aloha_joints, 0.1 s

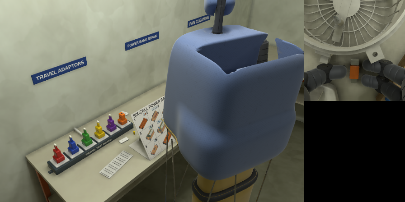R joints 78 46 -122 35 -56 26 46, 825 -805 18, 0 0 -100, 73 69 0, 25, tips 0 -25 158, 15 23 160, -15 23 160. Torso joints 921. Base. Camera -736 655 1134, 76 -36 -54, -44 -90 -1
[1.355, 0.804, -2.132, 0.610, -0.983, 0.462, 0.806, 0.16, 0.000, -0.025, 0.158, 0.015, 0.023, 0.160, -0.015, 0.023, 0.160, 0.921, 0.000, 0.000, 0.000]

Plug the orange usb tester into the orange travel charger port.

[1.342, 0.794, -2.132, 0.591, -0.977, 0.470, 0.804, 0.17, 0.000, -0.025, 0.158, 0.015, 0.023, 0.160, -0.015, 0.023, 0.160, 0.921, 0.000, 0.000, 0.000]
